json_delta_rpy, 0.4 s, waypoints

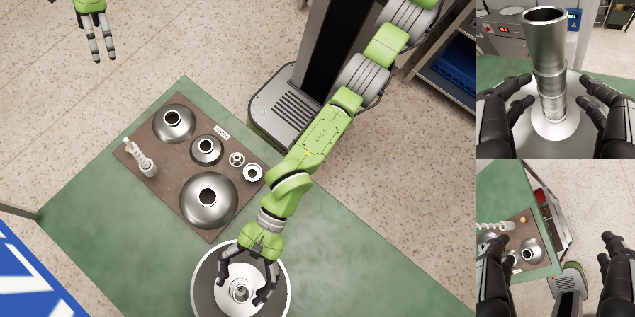R 629 -350 254, 34 14 -93, -33 -91 -26, 126, tips 18 -74 147, 18 74 147, -18 74 147, -18 -74 147. L 822 313 212, 83 26 -49, 26 -96 -6, 67, tips 19 41 147, 18 -42 147, -18 -40 147, -18 40 147. Base. Camera 816 293 1033, -23 -20 -95, -67 74 1

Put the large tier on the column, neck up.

{"right": {"position": {"x": 0.0, "y": -0.7, "z": -0.1}, "rotation": {"roll": -0.2, "pitch": -0.1, "yaw": 0.2}, "index": {"index_x": 0.0, "index_y": -0.1, "index_z": 0.0}, "middle": {"middle_x": 0.0, "middle_y": -0.1, "middle_z": 0.0}}, "left": {"position": {"x": 1.4, "y": -0.4, "z": -0.9}, "rotation": {"roll": -0.5, "pitch": -0.1, "yaw": 0.0}, "grip": 0.52, "thumb": {"thumb_x": 0.2, "thumb_y": 0.2, "thumb_z": 0.2}, "index": {"index_x": 0.0, "index_y": 0.9, "index_z": 0.0}, "middle": {"middle_x": 0.0, "middle_y": 0.7, "middle_z": 0.0}, "ring": {"ring_x": 0.0, "ring_y": -0.7, "ring_z": 0.0}}, "base": {"forward": 0.5, "left": 0.2, "turn_left": 0.0}}
